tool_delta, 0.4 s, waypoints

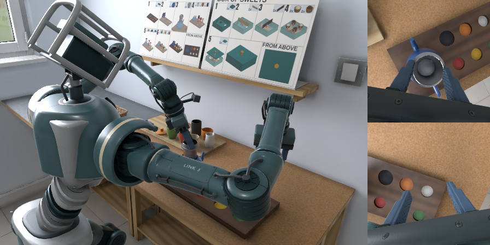R 275 465 783, 6 96 26, 97 0 -24, 65. L 27 467 909, 41 91 4, 11 -1 -99, 52. Base. Camera 631, 0 40 92, 100 -1 0

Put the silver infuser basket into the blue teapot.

R500500500 L495499509500500500491
